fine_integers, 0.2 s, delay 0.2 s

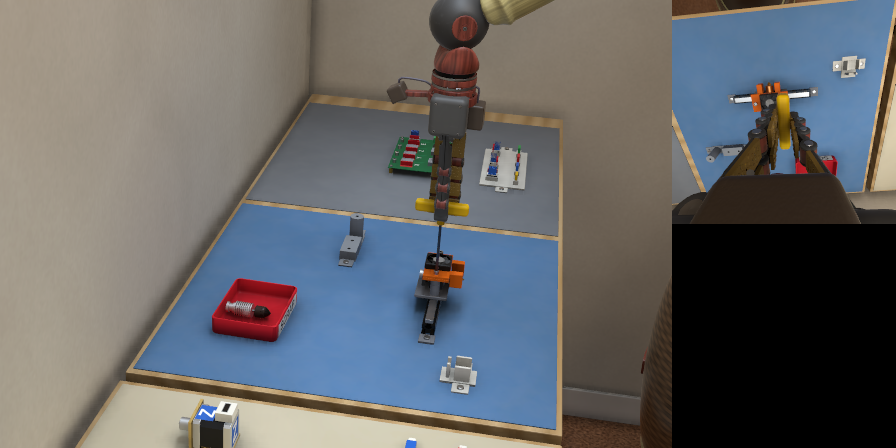R 502 273 186, 0 0 -100, -20 98 0, 14. Camera 54 1682 844, 36 -83 -43, -91 -42 4
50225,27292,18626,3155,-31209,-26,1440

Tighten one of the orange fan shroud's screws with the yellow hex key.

50268,27231,18433,-10765,-29481,-166,33
